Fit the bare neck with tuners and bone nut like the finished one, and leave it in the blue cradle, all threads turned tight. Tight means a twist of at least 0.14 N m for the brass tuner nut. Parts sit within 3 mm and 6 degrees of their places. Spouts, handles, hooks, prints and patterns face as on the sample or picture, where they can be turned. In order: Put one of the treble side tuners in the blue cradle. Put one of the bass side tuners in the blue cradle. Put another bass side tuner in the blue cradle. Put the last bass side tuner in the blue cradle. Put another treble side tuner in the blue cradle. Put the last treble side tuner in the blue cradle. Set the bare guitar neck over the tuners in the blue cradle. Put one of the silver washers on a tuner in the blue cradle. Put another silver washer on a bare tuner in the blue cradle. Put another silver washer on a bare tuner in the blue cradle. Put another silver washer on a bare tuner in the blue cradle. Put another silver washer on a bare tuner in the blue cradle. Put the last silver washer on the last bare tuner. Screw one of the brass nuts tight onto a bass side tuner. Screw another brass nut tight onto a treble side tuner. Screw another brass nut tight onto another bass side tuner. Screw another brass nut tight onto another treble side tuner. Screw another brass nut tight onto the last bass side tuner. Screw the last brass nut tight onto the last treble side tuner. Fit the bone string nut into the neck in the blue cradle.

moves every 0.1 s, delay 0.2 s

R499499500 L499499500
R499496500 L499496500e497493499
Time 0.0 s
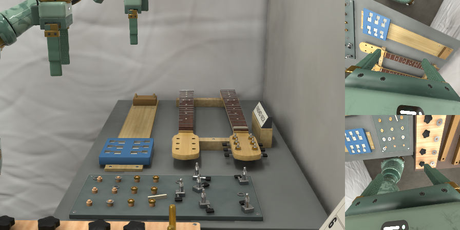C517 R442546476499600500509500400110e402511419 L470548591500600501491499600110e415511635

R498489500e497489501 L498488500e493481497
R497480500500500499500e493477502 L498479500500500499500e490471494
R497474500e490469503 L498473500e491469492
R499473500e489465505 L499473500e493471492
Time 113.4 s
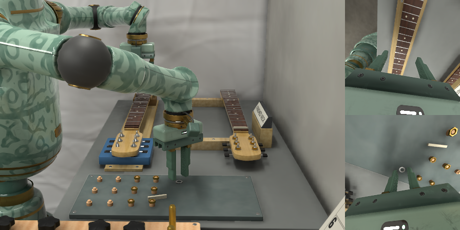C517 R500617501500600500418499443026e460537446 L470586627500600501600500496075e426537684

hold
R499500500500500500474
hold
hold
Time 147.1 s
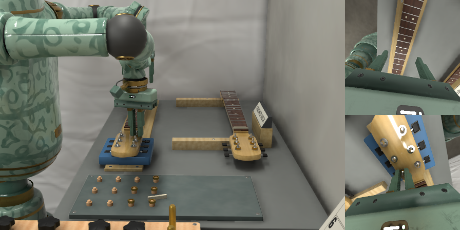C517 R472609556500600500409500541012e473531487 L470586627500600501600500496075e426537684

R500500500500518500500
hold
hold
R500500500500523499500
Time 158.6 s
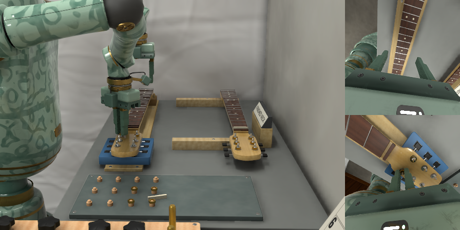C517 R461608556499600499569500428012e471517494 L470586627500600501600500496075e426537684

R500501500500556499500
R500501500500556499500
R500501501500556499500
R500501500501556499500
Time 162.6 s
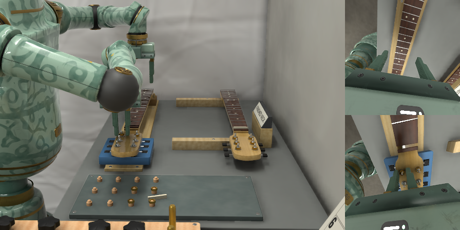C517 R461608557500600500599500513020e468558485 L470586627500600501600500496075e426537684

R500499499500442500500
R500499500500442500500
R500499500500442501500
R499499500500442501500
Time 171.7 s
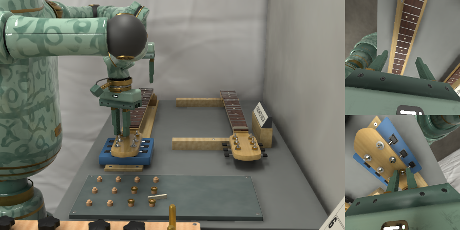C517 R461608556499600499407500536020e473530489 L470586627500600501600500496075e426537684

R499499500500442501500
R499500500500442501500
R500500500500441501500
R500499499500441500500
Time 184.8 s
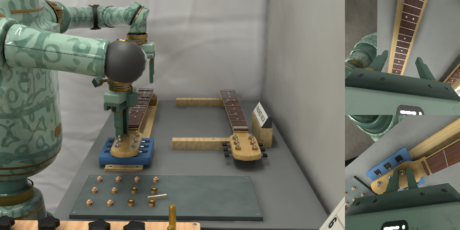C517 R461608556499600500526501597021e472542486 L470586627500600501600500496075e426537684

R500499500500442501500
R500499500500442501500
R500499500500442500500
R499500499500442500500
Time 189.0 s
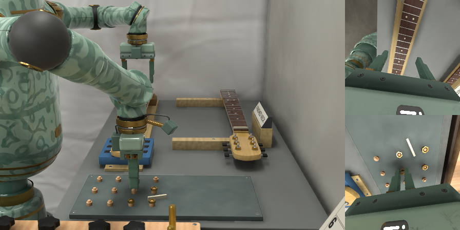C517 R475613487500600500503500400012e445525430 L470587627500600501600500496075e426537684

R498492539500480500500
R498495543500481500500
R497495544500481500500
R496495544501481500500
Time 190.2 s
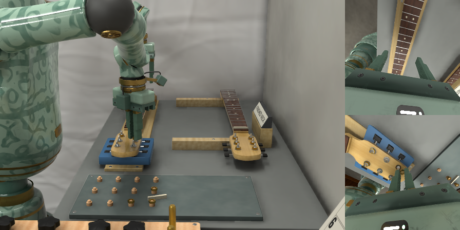C517 R472603535500600500576500435012e468517468 L470586627500600501600500496075e427537684

R499503518501489500500
R499501506501496500500
hold
hold
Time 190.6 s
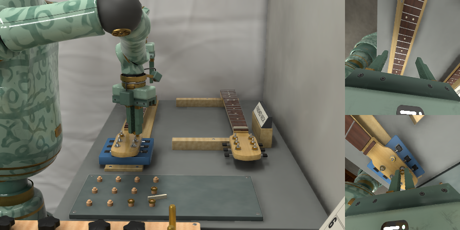C517 R472604546500600500587500451012e471517480 L470587627500600501600500496075e426537684

hold
hold
R500505500
R500510499
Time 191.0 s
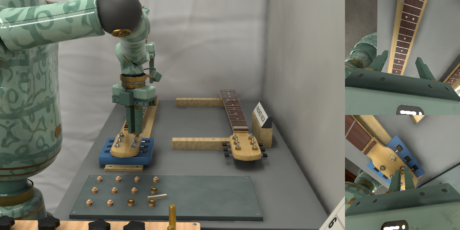C517 R472604546500600500587500451012e471517480 L470587627500600501600500496075e426537684

R500511499
R500508500500504500500
R500504500500522500500
R500501500500542500500
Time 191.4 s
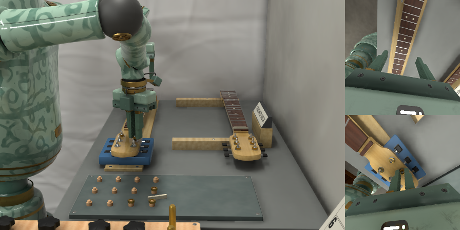C517 R472607546500600500587500450012e472519481 L470587627500600501600500496075e426537684

R500500500500553499500
R500500500500555499500
R500500500501555500500
R501500500501556500500
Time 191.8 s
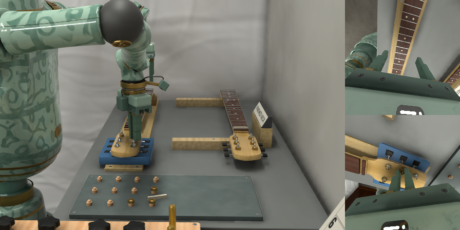C517 R471608546500600499544499410012e472523480 L470586627500600501600500496075e426537684

R501500500500556500500
R500500500500555499500
R501500500500555499500e499517494
R501500500501555499500
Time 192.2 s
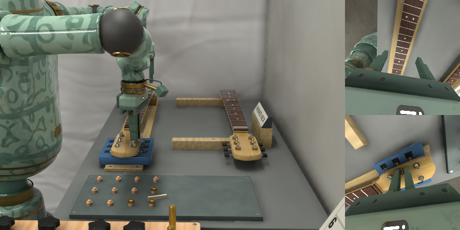C517 R471608546499600500467499406012e472527478 L470586627500600501600500496075e426537684

R501500500501555499500
R500500500500555499500
R500500500500556500500
R500500500501556500500
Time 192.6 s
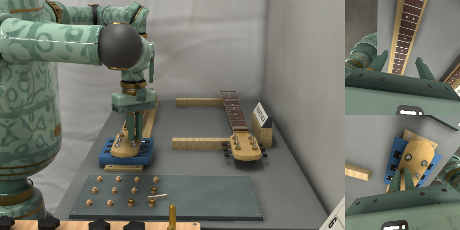C517 R472608546500600500410500457012e472534476 L469586627500600501600500496075e426536684

R500500500501555499500
R500500500500555499500
R500500500500555500500
R500500500500555500500
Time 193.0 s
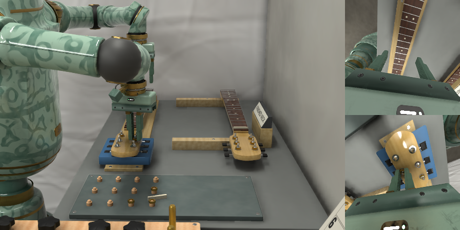C517 R472608546500600500406500535012e471540474 L470586627500600501600500496075e426536684

R500500500500556500500e496521498
R500500500500556499500
R500500500500555499500
R500500500501555500500
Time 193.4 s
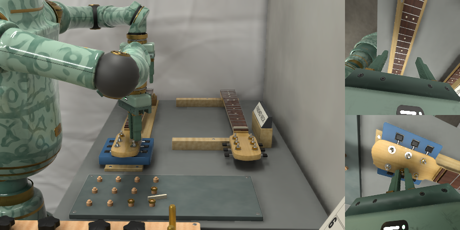C517 R472608546499600500460500592012e470548474 L470587627500600501600500496075e426536684

R500500500501555500500e496514500
R500500501500555500500e499505501
R500500501500555500500e500501502
R500500501500555499500e500501500
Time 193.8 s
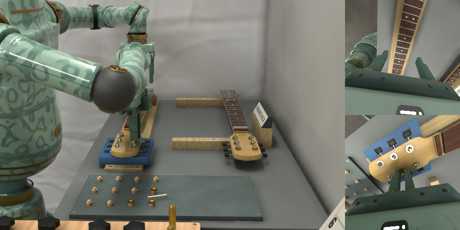C517 R472608546500600500537500593012e468555473 L470586627500600501600500496075e426537684

R500500500500555499500e500501500
R500500500500555500500e500500500
R501500501501556500500e499503500
R501500501501556499500
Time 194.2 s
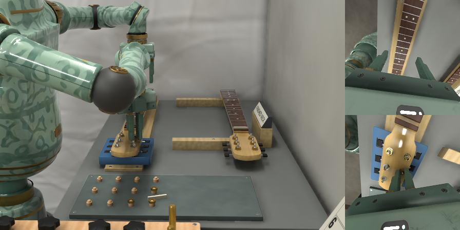C517 R472608546500600500592500539012e468555474 L470586627500600501600500496075e426537684

R501500501500555499500
R501500500500551500500
R501500500501533500500
R501500500501514499500
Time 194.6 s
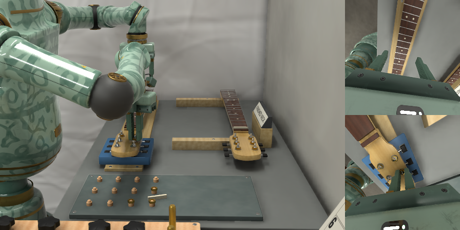C517 R472608546500600500592500462012e467559474 L470586627500600501600500496075e426537684

hold
hold
R501500501500499500510
R501500501500499499508
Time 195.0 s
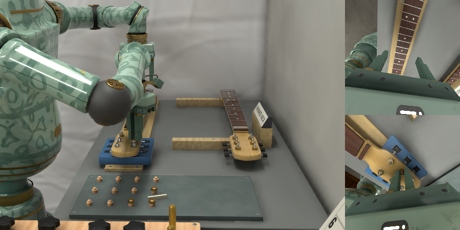C517 R472608546500600500582501443012e465562474 L470586627500600501600500496075e426537684

R500500500
hold
R499499500500496500500
R499499500500476500500
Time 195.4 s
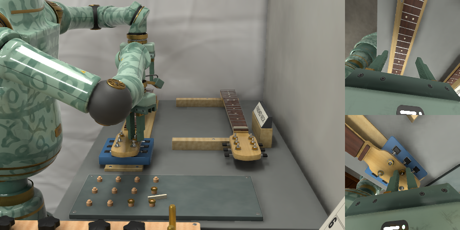C517 R472608546500600500583500444020e465562474 L470587627500600501600500496075e426537684

R500500500499455500500
R500500500499444500500
R500499500500442500500
R499499499500442501500
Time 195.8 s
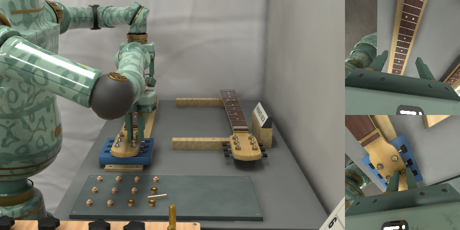C517 R472608546500600500599500483020e467559474 L470586627500600501600500496075e426537684

R499500499500442500500
R500500500500442500500
R500499500499442500500
R500499500499442500500
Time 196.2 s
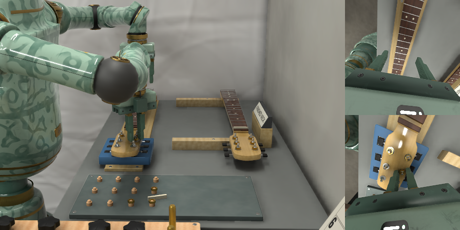C517 R472608546500600500579500562020e469550473 L470586627500600501600500496075e426537684

R499499500500442500500
R499499500500442500500
R499499500500442500500
R500499500500442500500
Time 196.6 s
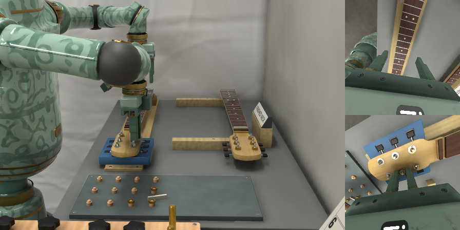C517 R472608546500600500507500600020e471542474 L470587627500600501600500496075e426537684

R500500500500441500500
R500500500499441500500
R499499500499442500500
R499499500500442501500
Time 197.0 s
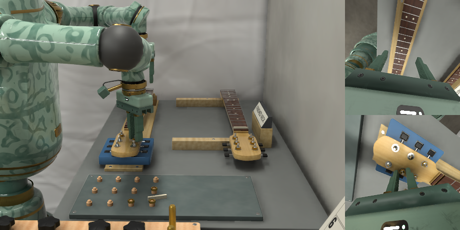C517 R472608546500600500430500572020e472535476 L470586627500600501600500496075e426537684

R499499500500442501500
R500500499500442500500
R500500499500442500500
R500499500500442500500
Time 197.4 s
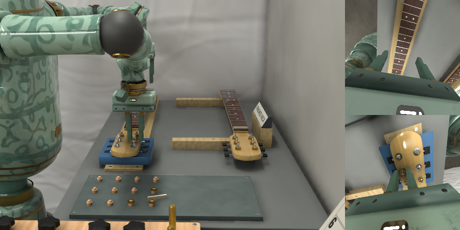C517 R472608546500600500400500497020e472528478 L470586627500600501600500496075e426537684

R499499500499441500500
R499499500499441500500
R500499500500442500500
R500500500500442500500
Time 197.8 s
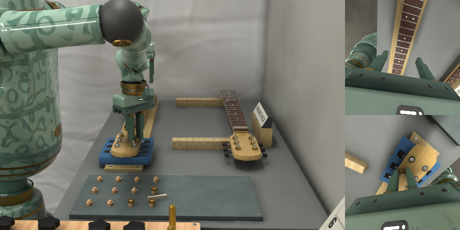C517 R472608546500600500436500423020e472522480 L470586627500600501600500496075e426537684

R499500500500442500500
R499500500499442500500
R500499499499442500500
R500499499499442500500
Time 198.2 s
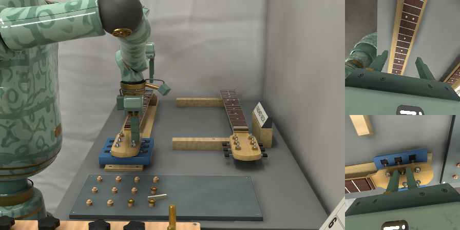C517 R472608546500600500514500401020e471518482 L470586627500600501600500496075e426537684

R500499500500445500500
R499500500500465501500
R500499500500486500500
hold
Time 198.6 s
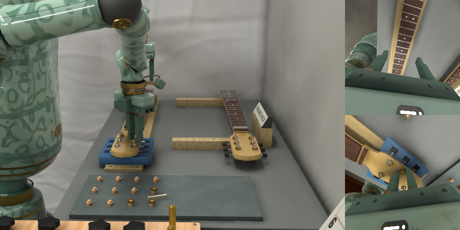C517 R472608546500600500580500440020e471514484 L470586627500600501600500496075e426537684

R500500500500500500480
R499500500
hold
hold
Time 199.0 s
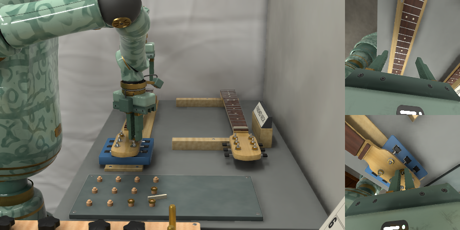C517 R472608546500600500583500444012e471514485 L470586627500600501600500496075e426537684

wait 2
R500500500500523500500
R500500500500546500500e502510494
R500500500500557500500
R500500500501557500500
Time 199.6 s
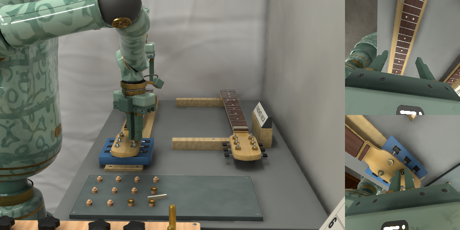C517 R472608546500600500576500435012e471514484 L470586627500600501600500496075e426537684

R500500500501557500500
R500500500501558500500
R500500500500558500500
R500500500500558500500
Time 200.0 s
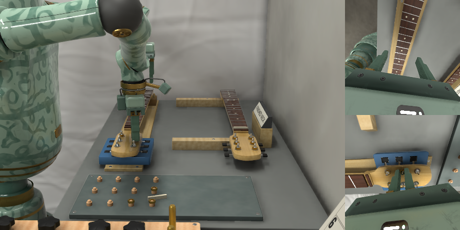C517 R472608546500600500505500400012e472518482 L470586627500600501600500496075e426537684

R500500500501558499500
R500500500501557499500
R500500500501557500500
R500500500500558500500
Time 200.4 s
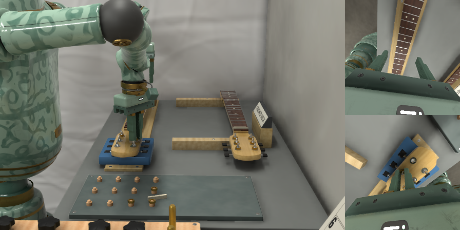C517 R472608546500600500429500429012e472523480 L470586627500600501600500496075e426537684

R500500500500558499500
R500500500500558499500
R500500500501558499500
R500500500501558500500
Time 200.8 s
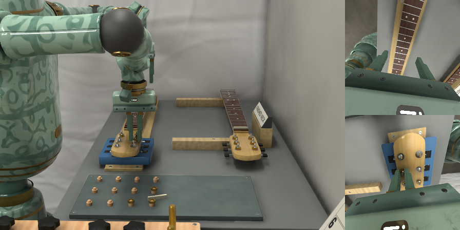C517 R472608546500600499400500504012e472528478 L470586627500600501600500496075e426537684

R500500500500557500500
R500500500500557500500
R500500500500558499500
R500500500500558499500
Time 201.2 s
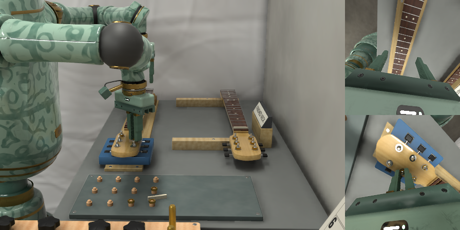C517 R472608546499600500436500577012e472534476 L470586627500600501600500496075e426537684

R500500500500558499500
R500500500500557500500e496521496
R500500500501557500500
R500500500501558499500
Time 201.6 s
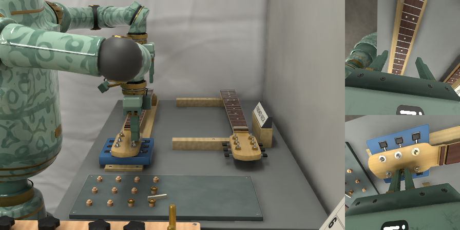C517 R472608546500600500513500599012e471541474 L470586627500600501600500496075e426537684

R500500500500558499500
R500500500500558500500
R500500500500557500500
R500500500500557500500
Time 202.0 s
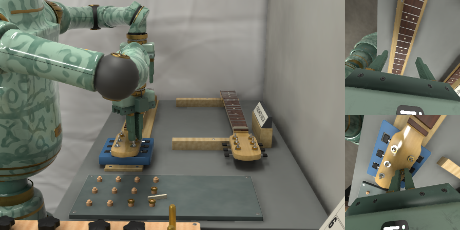C517 R472608546500600500582500557012e469549473 L470586627500600501600500496075e426537684

R500500500501557500500
R500500500501554500500
R500500500500535500500
hold
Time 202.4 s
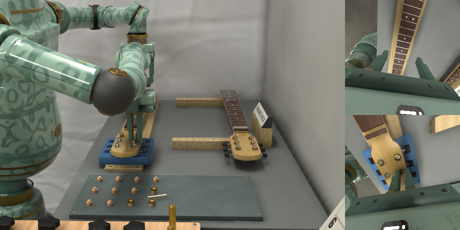C517 R472608546500600500598500479012e467557474 L470586627500600501600500496075e426537684

R500500500500502499500
hold
hold
R500500500500499500510
